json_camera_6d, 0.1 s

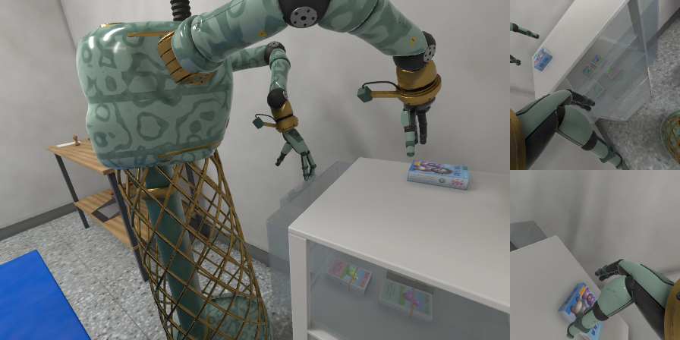R 334 -52 493, 19 95 26, 63 -32 71, 81, tips 13 -10 103, 18 89 104, 3 89 105. L 107 0 675, -12 85 51, -77 -40 49, 81, tips 13 10 103, 18 -89 104, 3 -89 105. Camera 446, -9 -93 -36
{"right": {"position": [0.334, -0.052, 0.493], "rotation": [-0.754, -0.028, 0.657, 0.629, -0.323, 0.707], "gripper": 0.081, "thumb": [0.013, -0.010, 0.103], "index": [0.018, 0.089, 0.104], "middle": [0.003, 0.089, 0.105]}, "left": {"position": [0.107, 0.000, 0.675], "rotation": [-0.622, 0.339, -0.706, -0.774, -0.403, 0.489], "gripper": 0.081, "thumb": [0.013, 0.010, 0.103], "index": [0.018, -0.089, 0.104], "middle": [0.003, -0.089, 0.105]}}

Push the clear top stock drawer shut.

{"right": {"position": [0.372, -0.050, 0.475], "rotation": [-0.748, -0.001, 0.664, 0.627, -0.329, 0.706], "gripper": 0.081, "thumb": [0.013, -0.011, 0.103], "index": [0.018, 0.089, 0.104], "middle": [0.003, 0.090, 0.105]}, "left": {"position": [0.136, 0.009, 0.655], "rotation": [-0.622, 0.333, -0.709, -0.781, -0.325, 0.533], "gripper": 0.081, "thumb": [0.013, 0.010, 0.103], "index": [0.018, -0.089, 0.104], "middle": [0.004, -0.093, 0.104]}}
